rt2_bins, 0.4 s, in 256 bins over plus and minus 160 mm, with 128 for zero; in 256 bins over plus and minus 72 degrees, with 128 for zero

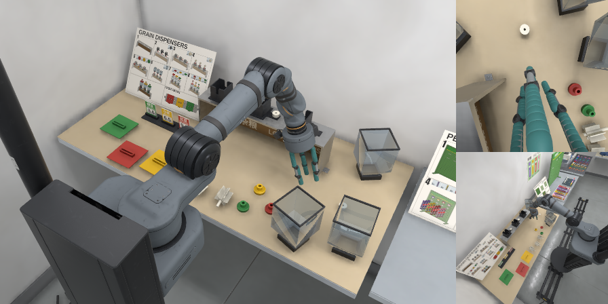R 653 -162 83, 0 -31 -95, -83 -53 17, 46. Base. Camera -346 -458 1164, 61 38 -69, 52 -85 -1

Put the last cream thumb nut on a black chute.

0 128 128 128 128 128 128 163 126 48 126
